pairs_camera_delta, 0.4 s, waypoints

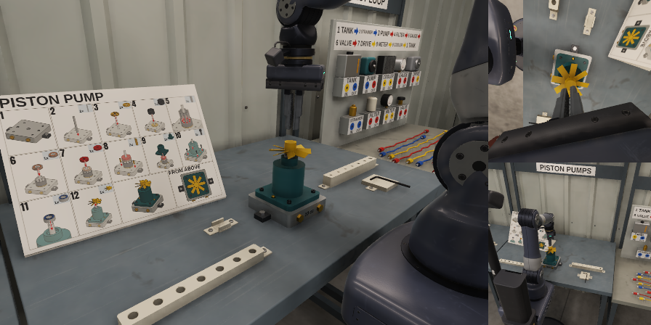R 103 -84 666, -1 94 34, -94 -13 32, 6. Base. Camera 352, 1 -94 -34

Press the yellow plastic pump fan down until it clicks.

position x=+44 y=-21 z=-61 rotation rx=+0.1 ry=+0.0 rz=+0.1 grip=+58 | base forward=+0 left=+0 turn_left=+0.0
